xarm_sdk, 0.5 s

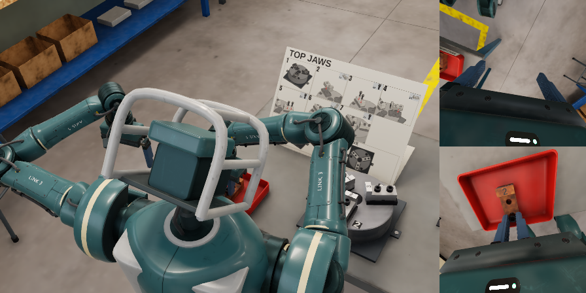R 381 104 50, 0 0 -100, -20 -98 0, 15. L 318 358 153, -1 0 -100, 0 100 0, 110. Base. Camera -411 -312 1054, 64 34 -68, 39 -92 -9
right.set_servo_cartesian([380.5, 104.5, 49.9, -179.7, 0.1, -11.4])
right.set_gripper_position(117)
left.set_servo_cartesian([318.3, 358.1, 153.5, -179.9, -0.3, 180.0])
left.set_gripper_position(850)
base.move(0.0, 0.0, 0.0)

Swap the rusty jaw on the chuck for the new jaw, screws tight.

right.set_servo_cartesian([377.2, 65.1, 146.8, -179.2, 0.1, -11.4])
right.set_gripper_position(0)
left.set_servo_cartesian([318.2, 358.1, 153.6, -179.9, -0.3, 180.0])
base.move(-0.1, -0.1, 0.0)
